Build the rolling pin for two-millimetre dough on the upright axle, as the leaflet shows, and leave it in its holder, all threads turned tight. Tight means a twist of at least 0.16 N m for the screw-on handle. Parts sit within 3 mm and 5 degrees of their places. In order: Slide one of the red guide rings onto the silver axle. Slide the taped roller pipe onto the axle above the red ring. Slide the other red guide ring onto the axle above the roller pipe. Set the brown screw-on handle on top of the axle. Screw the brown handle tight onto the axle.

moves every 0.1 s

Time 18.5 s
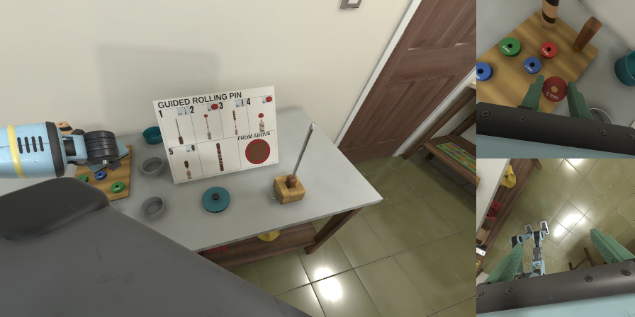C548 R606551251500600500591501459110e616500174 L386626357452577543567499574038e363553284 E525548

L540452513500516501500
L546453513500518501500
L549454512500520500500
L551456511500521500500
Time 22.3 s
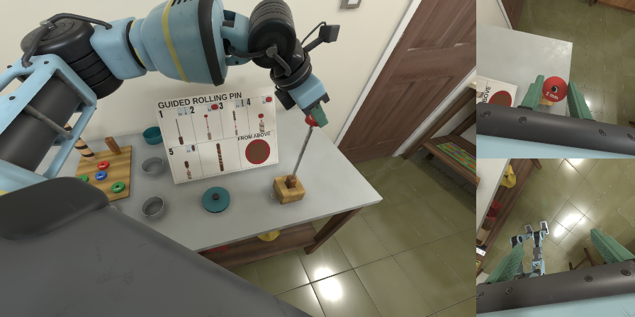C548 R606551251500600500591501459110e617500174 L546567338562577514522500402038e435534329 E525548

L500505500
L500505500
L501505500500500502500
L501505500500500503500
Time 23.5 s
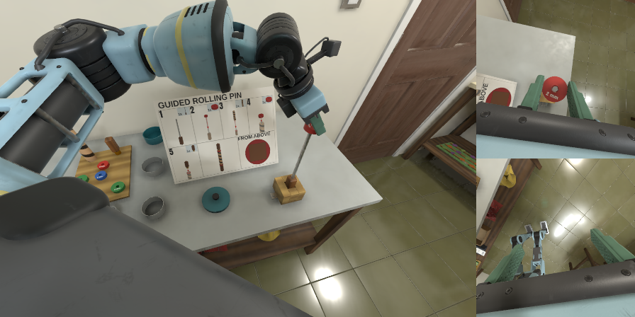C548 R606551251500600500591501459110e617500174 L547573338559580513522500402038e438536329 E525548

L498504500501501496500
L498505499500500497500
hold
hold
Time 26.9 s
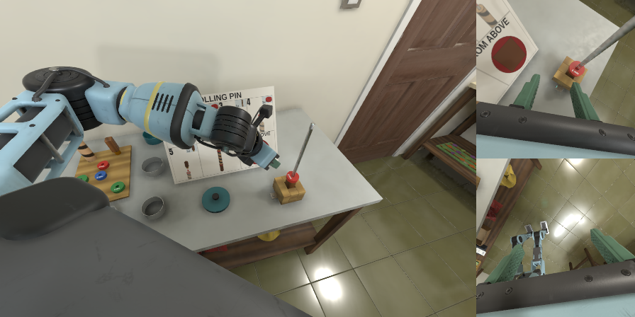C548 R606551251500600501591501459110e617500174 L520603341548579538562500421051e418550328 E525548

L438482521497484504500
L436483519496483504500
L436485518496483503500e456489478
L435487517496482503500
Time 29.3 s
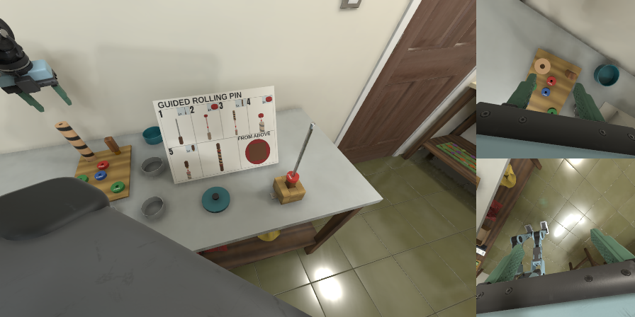C548 R606551251500600501591501459110e617500174 L352585377487597520583499555062e367547291 E525548

L474525502500495501500
L487518501500497501500
L495509501
hold
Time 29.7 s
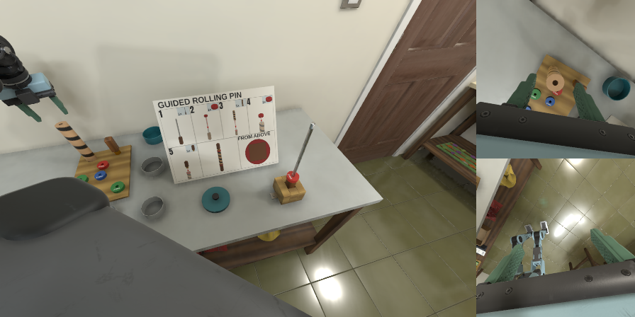C548 R606551251500600500591501459110e617500174 L345593377486597519580500560062e368548292 E525548

L500501500
hold
L500502500
L501510500
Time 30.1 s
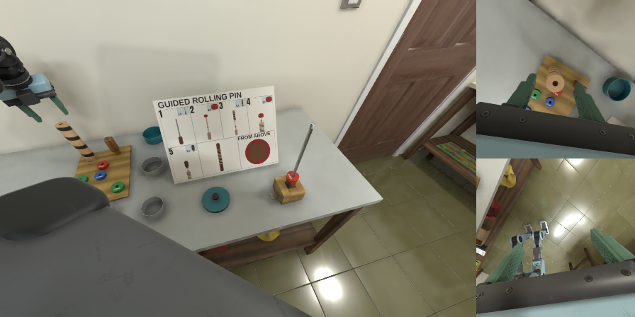C548 R606551251500600500591501459110e617500174 L344594377486597519580500560062e368548292 E525548

L502520500
L502526501
L501527501501500500500
L500526500
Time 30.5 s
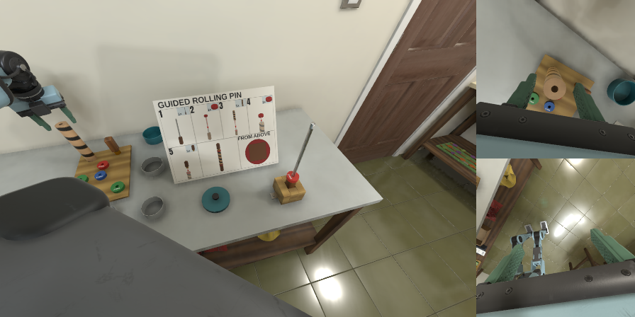C548 R606551251500600500591501459110e616500174 L345604377485597519580500560062e367550291 E525548

L500523499
L500516499
L500509500
L500504501
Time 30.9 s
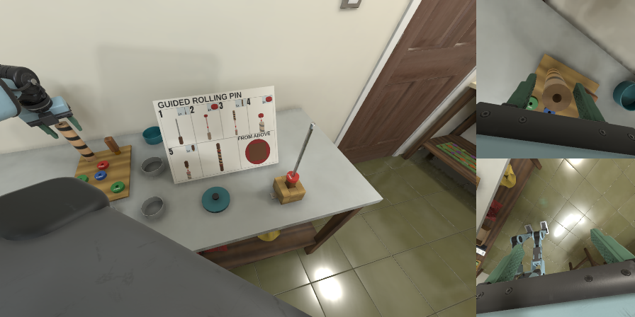C548 R606551251500600500591501459110e617500174 L345611377485597520580500560062e367551291 E525548

hold
hold
L500500499500500500463
hold
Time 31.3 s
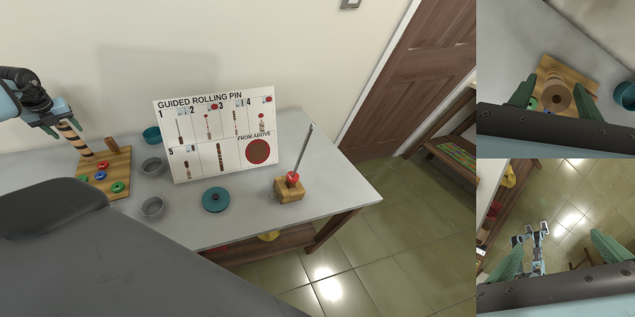C548 R606551251500600500591501459110e616500174 L345612377485597520580500560061e367551291 E525548

L500500500
hold
hold
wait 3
L500487500
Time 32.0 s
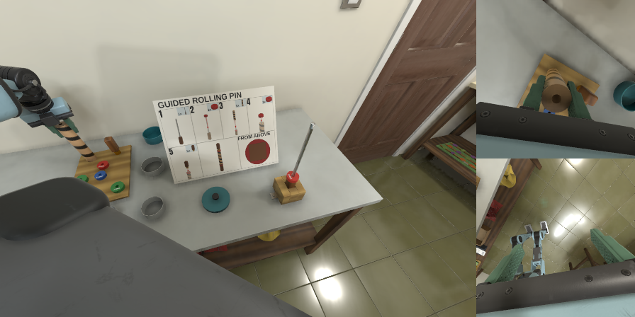C548 R606551251500600500591501459110e616500174 L345612377485597520580500560034e367551291 E525548

L500474500
L502465501
L506462504500502500500
L519460512500505500500
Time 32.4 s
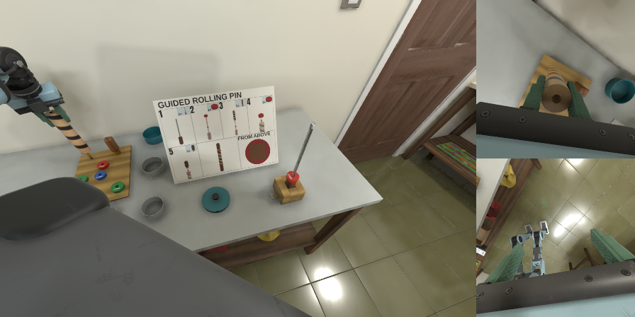C548 R606551251500600500591501459110e617500174 L346598378486597520581500559034e367549291 E525548

L532460519500507500500
L541461523500509500500
L546462523500511500500
L549463522500512500500e521488525
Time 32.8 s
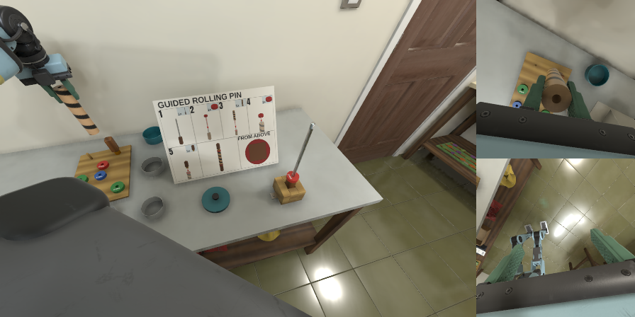C548 R606551251500600500591500459110e616500174 L363581387489597522588500547034e374547300 E525548

L550465521500512500500e524486525
L552466520500511500500e526485524
L553468518500511500500
L555469516500512500500
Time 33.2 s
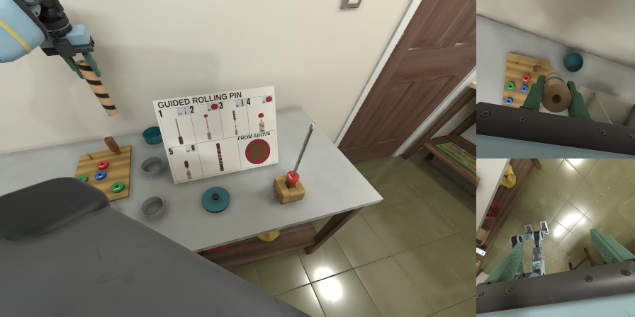C548 R606550250500600500591500459110e616500174 L385566395493597523595500531034e386540311 E525548

L556470513500513500500
L557472511500513500500
L559474510500513500500
L561476507500513500500
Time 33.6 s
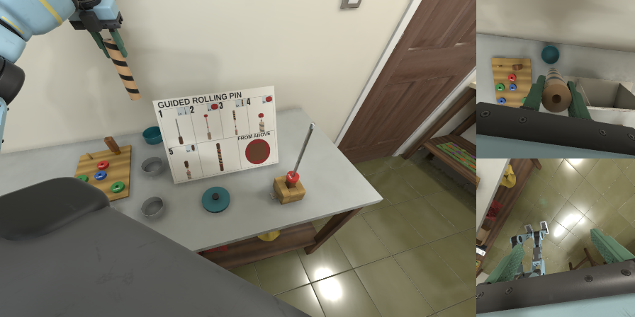C548 R606550250500600500591500459110e616500174 L411553401497597524599500512034e400533319 E525548

L561478505501513500500
L562480502501513500500
L563482499500513500500
L563484496500514500500
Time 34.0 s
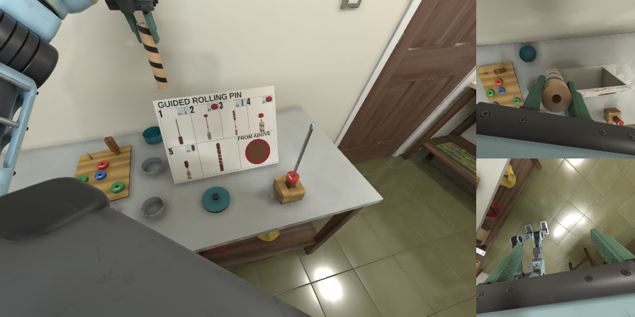C548 R606550250500600500591500459110e616500174 L434545402501597525600500494034e415527324 E525548

L562486493500514500500
L562487490500514500500
L563488487500514499500
L562489483500514499500
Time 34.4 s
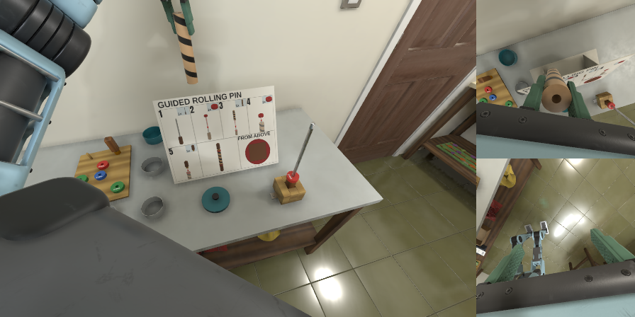C548 R606550250500600500591500459110e616500174 L465539398507597524596500471034e430523326 E525548

L561490480500514500500
L560490477500514500500
L559491474500514500500
L557491470500514500500
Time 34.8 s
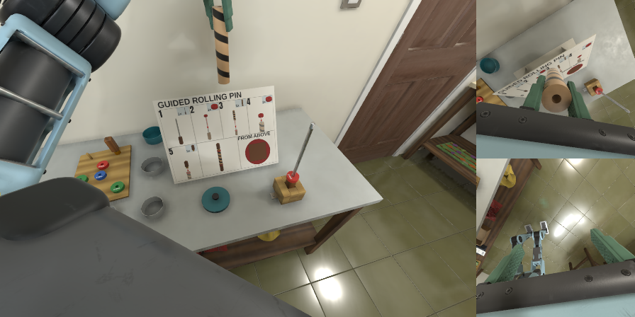C548 R606550250500600500591500459110e616500174 L492535388512597521587500451034e443520325 E525548

L555491467500514500500
L553491464500515499500
L552491461500515500500e524489491
L549492459499514500500e522488489
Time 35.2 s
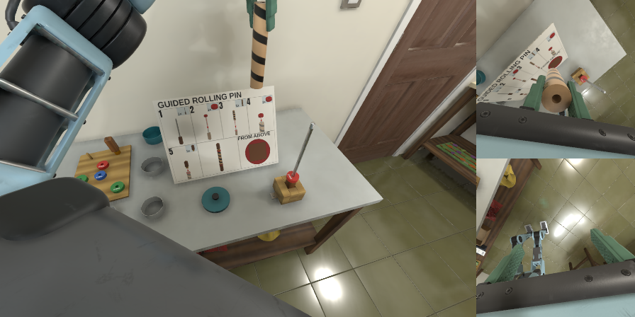C548 R606550250500600500591500459110e616500174 L516531372516597519574500433034e455517322 E525548

L547491456499515500500e523492489
L543493453500515500500
L540494451500514499500
L535498453500513499500
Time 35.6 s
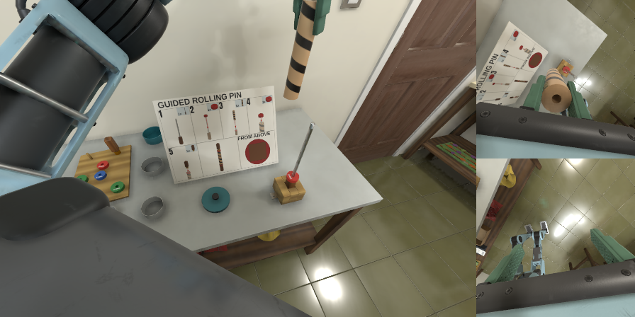C548 R606551251500600500591500459110e616500174 L535528352520597514558500418034e464515318 E525548

L528501459500512500500
L518506471499509500500
L510508482499505500500
L504506493
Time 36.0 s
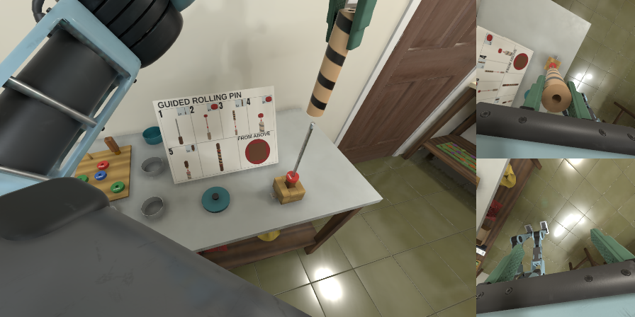C548 R606551251500600500591501459110e616500174 L544530338522597511546500411034e468516317 E525548

hold
hold
hold
L500500500
L500503500
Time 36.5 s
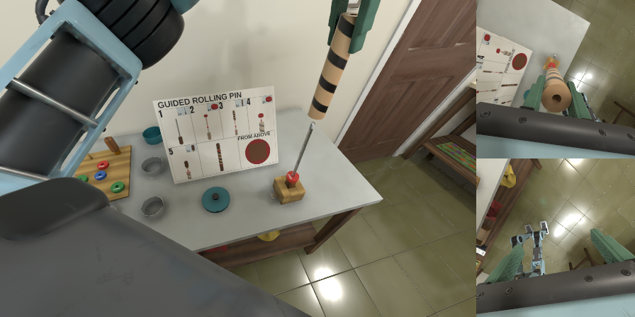C548 R606551251500600500591501459110e616500174 L545530338522597511546500411034e468516317 E525548

L500505500
L500505500
L501504500
L501504500
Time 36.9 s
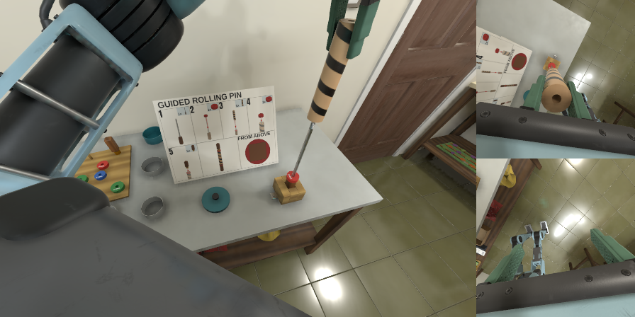C548 R606551250500600500591501459110e616500174 L545533338522597511546500411034e467517318 E525548

L501504500
L500505500
L500505500
L500505500
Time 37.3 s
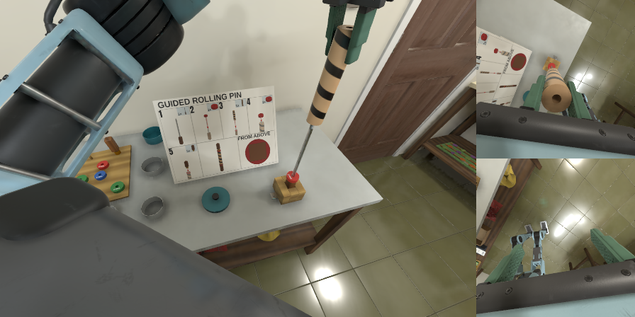C548 R606551250500600500591501459110e616500174 L545535338522597511546500411034e467519319 E525548

L500504500
L500504500
L501504500500500501500
L502504501
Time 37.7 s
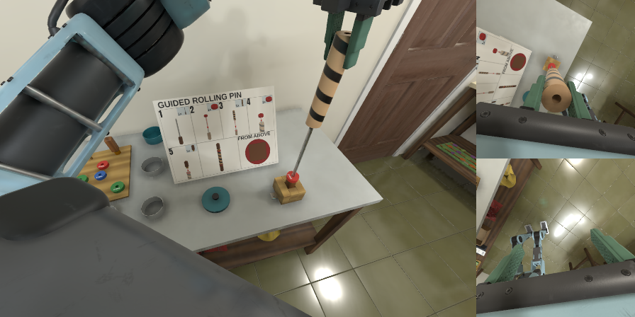C548 R606551251500600500591501459110e616500174 L545536338522597511546500411034e467520319 E525548

L503504501499500502500
L503504502499500502500
L504504502499500502500
L503503501
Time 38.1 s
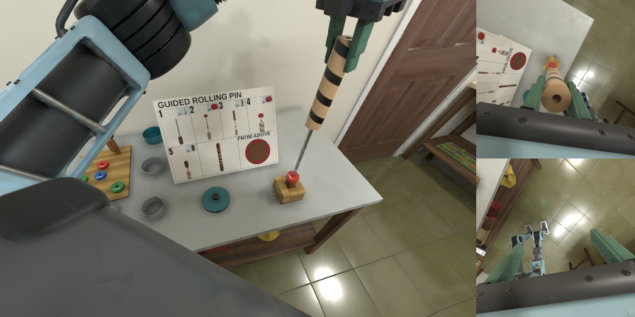C548 R606551251500600500591501459110e616500174 L546538339519598510546500411034e470520318 E525548

L502503500500500501500
L500503500
L500503500
L500503500
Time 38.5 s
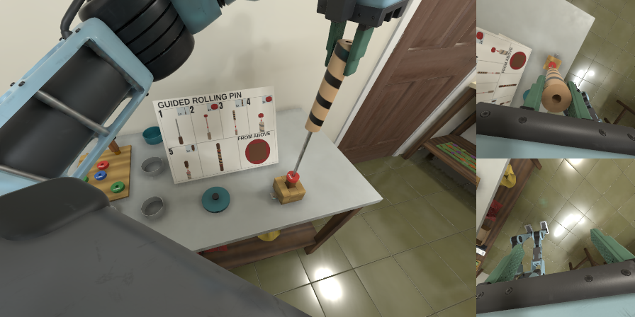C548 R606551251500600500591501459110e616500174 L547540339518598510546501411034e470520318 E525548

L498503499500500499500
L496503499501500498500
L496503498501500498500
L496503498501500498500
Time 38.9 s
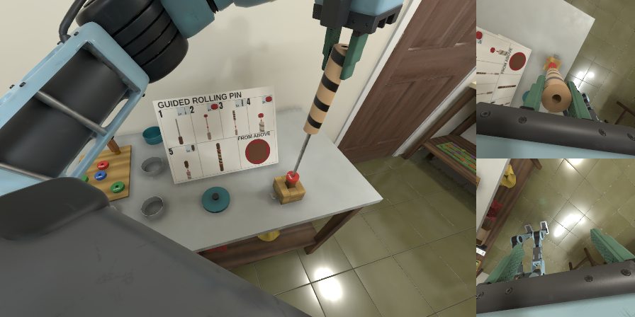C548 R606551250500600500591501459110e617500174 L546542339520597511546501411034e467522320 E525548

L497503498501501498500
hold
hold
hold
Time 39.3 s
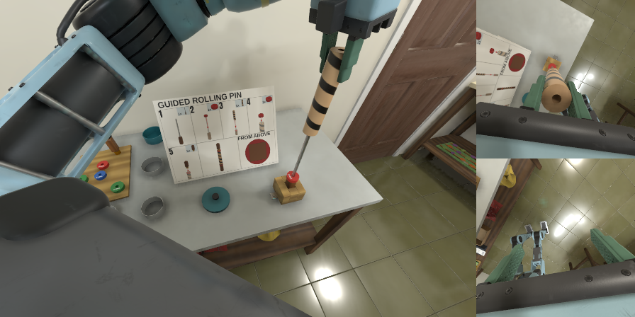C548 R606551250500600500591501459110e617500174 L545542338521597511545501411034e465523321 E525548

L501511500500499500500
L501523500
L500532500
L499535500
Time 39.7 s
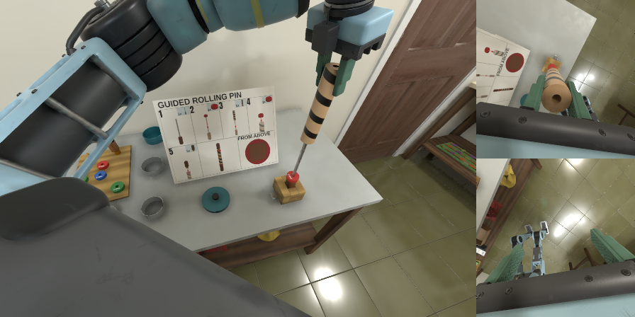C548 R606551250500600500591501459110e616500174 L545551338521597512546501411034e463528323 E525548

L500538500
L500538499
L500538499
L500538500
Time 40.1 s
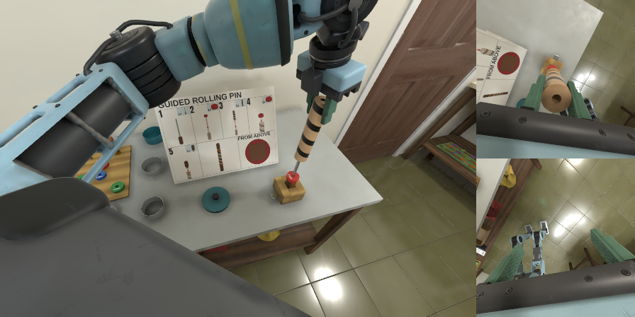C548 R606551250500600500591501459110e616500174 L545568338521597512546501411034e460537326 E525548

L500537500499500500500
L499536499
L499530499
L500523500
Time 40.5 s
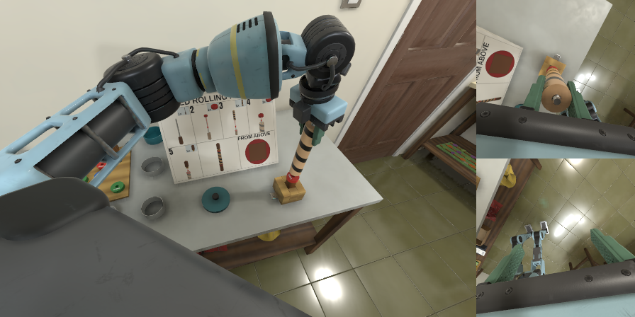C548 R606551250500600500591501459110e616500174 L545583338521597512546500411034e458546327 E525548

L500515500
L500510499
hold
L500501500500500500528
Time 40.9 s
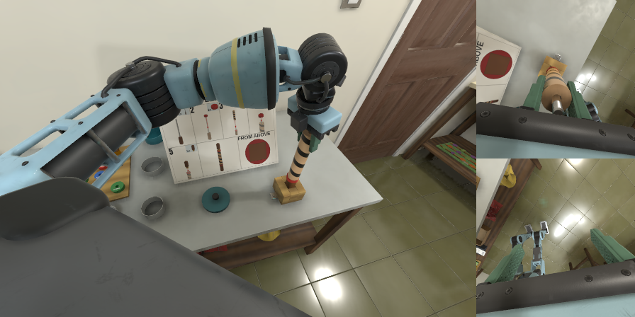C548 R606551251500600501591501459110e617500174 L545588338521597512546501411034e458548328 E525548

hold
L500501500
hold
hold
hold
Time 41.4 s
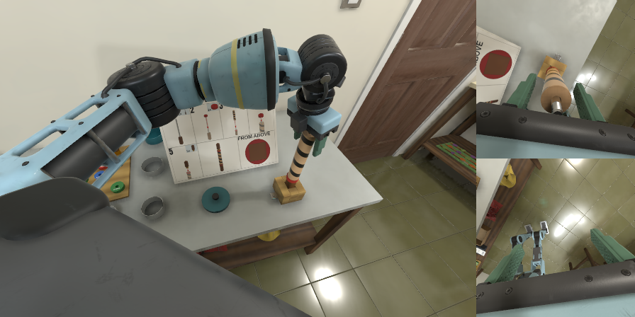C548 R606551250500600500591501459110e616500174 L545588338521597512546500411062e458548328 E525548

L498487499
L495474498
L491465496
L487464497500499500500
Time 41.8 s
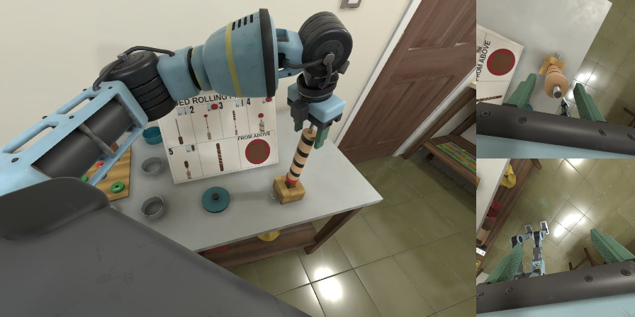C548 R606551251500600500591501459110e616500174 L543579337521597512546501411062e457543328 E525548

L472472504499495500500
L456485512499491501500
L444497515499488501500
L439504515499486501500
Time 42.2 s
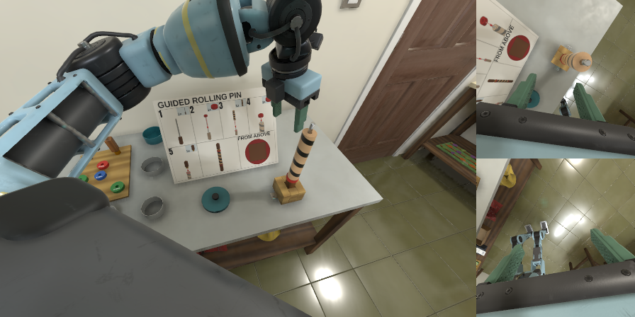C548 R606551250500600500591501459110e616500174 L526571341520597514557500418062e442540330 E525548

L438509514499485501500
L438511512499484501500
L437512511499484502500
L437512510499484502500e447504486
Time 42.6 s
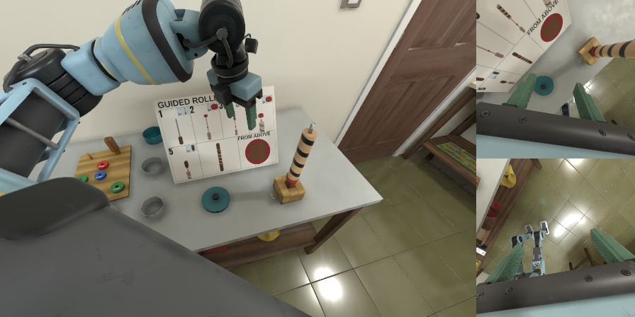C548 R606551250499600501591501459110e617500174 L498575346515597517575500433062e417544327 E525548

L438513509499483501500
L438513509499482501500
L438514510498481501500
L437514510498481501489
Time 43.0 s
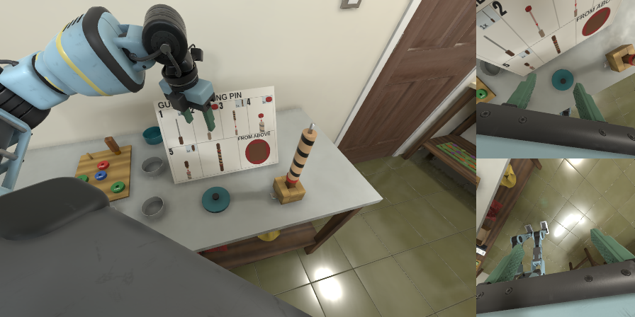C548 R606551251500600501591501459110e617500174 L474581350510598518588500453062e395547318 E525548

L438515510499481501500
L438515511499481501500
L438515512499481501500
L439516512499482501500
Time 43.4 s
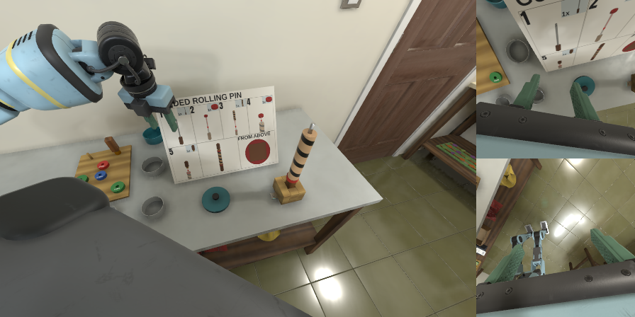C548 R606551251500600501591501459110e617500174 L443588355503598518599500484051e378550305 E525548

L440517512499483500500
L440518513499483500500
L439519513499483500500
L440519512499484501500
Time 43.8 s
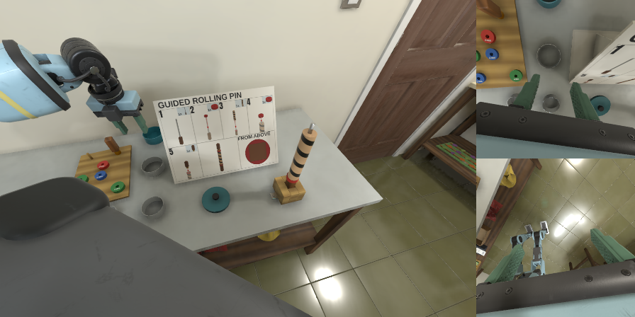C548 R606551251500600501591501459110e617500174 L416596360499599516599499510051e368550293 E525548

L440520511499485501500
L441521510499486500500
L441523508499486500500
L442526506500487500500
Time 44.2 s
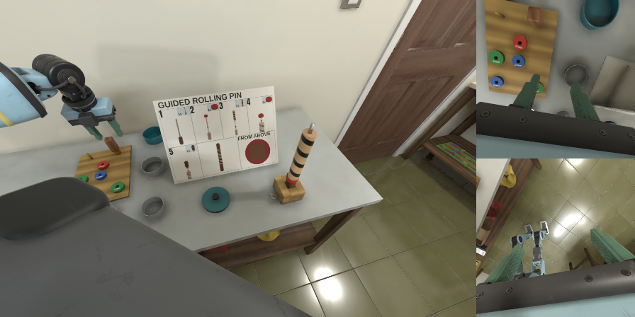C548 R606551251500600501591501459110e617500174 L390605365495599514595500532051e364549286 E525548

L445531505500488500500
L449535503500489500500
L458538501500492500500
L470537501500494500500
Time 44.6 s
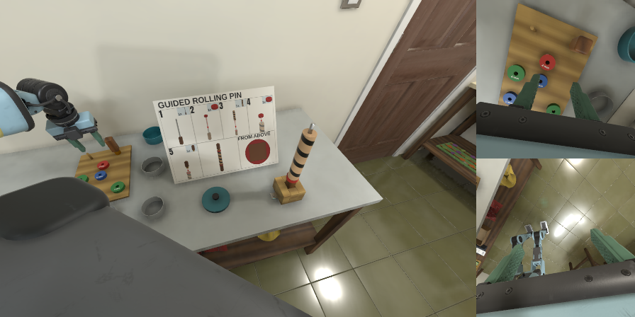C548 R606551251500600501591501459110e617500174 L368620366494599512589500546051e364549285 E525548

L484530501
L493521500500499501500
L499511500
hold
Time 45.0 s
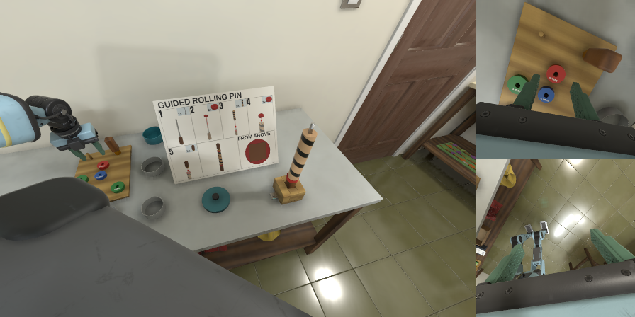C548 R606551251500600500591501459110e617500174 L363630366493599512587500549051e365551287 E525548

L500500500
hold
L500502500
L500512501
L500522502
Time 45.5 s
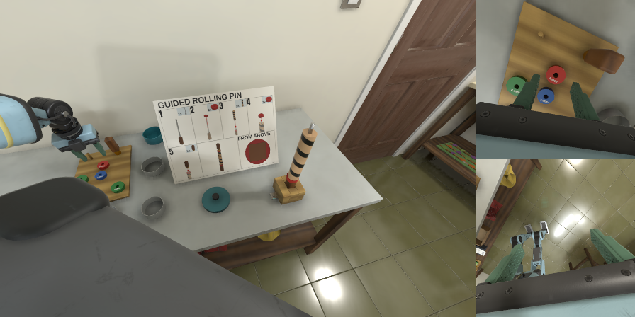C548 R606551251500600501591501459110e616500174 L363632367493599512587500549051e365552288 E525548

L500528502
L500527502
L501520501501500500500
L500512500
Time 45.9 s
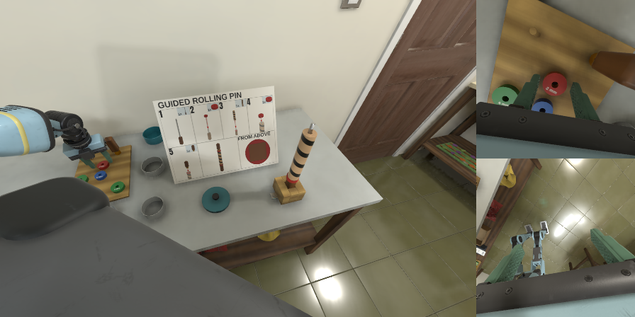C548 R606551251500600500591501459110e617500174 L363643367493599512587500549051e368556291 E525548

L499506499
hold
L500500500
L500500500500500500478
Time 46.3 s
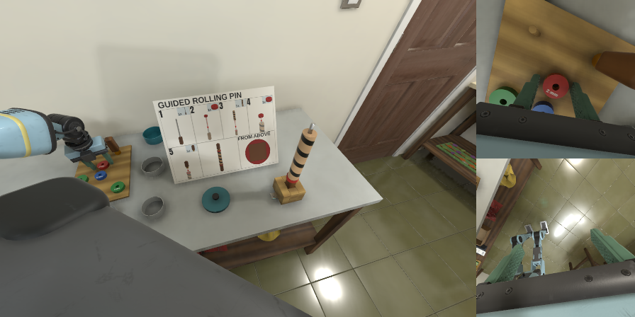C548 R606551251500600500591501459110e617500174 L363645367493599513587500549051e368556291 E525548

hold
hold
hold
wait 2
L500487500
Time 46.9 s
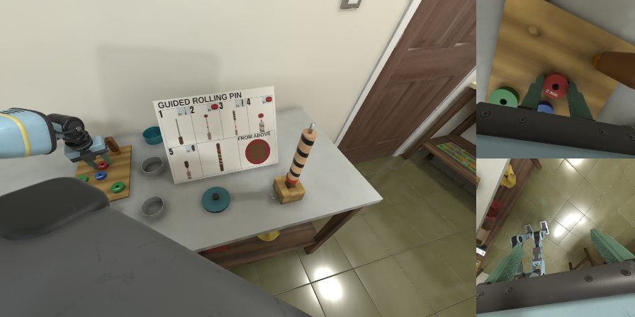C548 R606551251500600500591501459110e617500174 L363645367493599513587500549038e368556291 E525548

L503473500
L513467499500502500500
L527468498500505500500
L544471496500509500500
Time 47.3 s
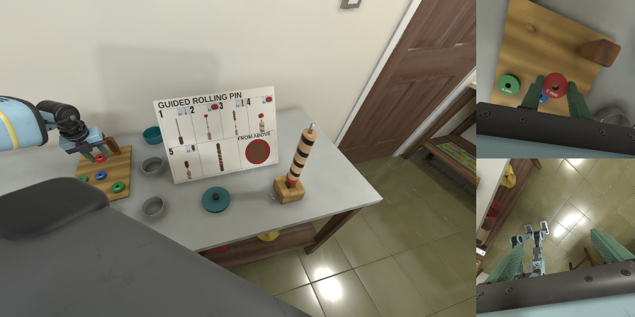C548 R606551251500600500591501459110e617500174 L369632367493599513589500546038e365552287 E525548

L556474494499512499500
L561475492499514499500
L562475491499515500500
L562475490500515500500
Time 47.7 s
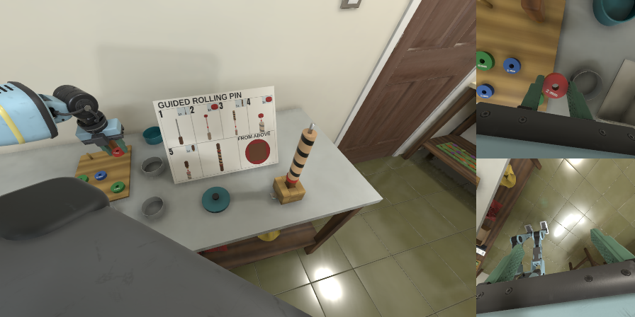C548 R606551251500600500591500459110e617500174 L395621363496599514596500527038e365551288 E525548

L562474489500516499500
L561473490499517499500
L560471491499517500500
L560470492499518500500e518502526
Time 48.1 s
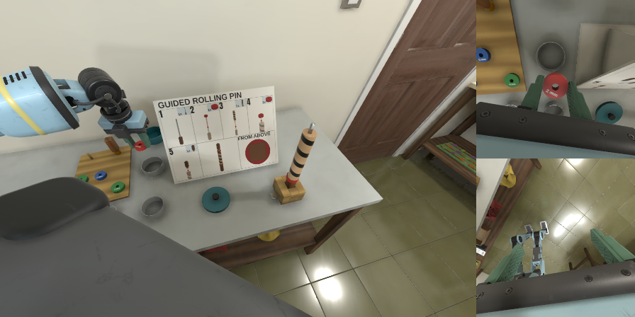C548 R606551251500600500591500459110e617500174 L418610360499599514600500506038e370553295 E525548

L559468493500518500500e523501529
L559466496500518500500e528501532
L558468497499518500500
L558467498499518499500
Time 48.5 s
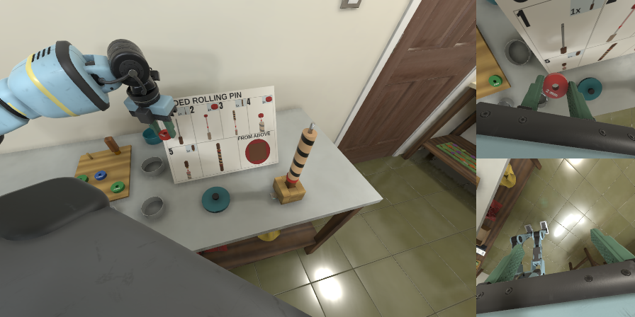C548 R606550251500600500591500459110e616500174 L447594357503599514597500475038e382553309 E525548

L558468498500518499500
L560468498500518500500
L560470498500518500500
L561471497500518500500
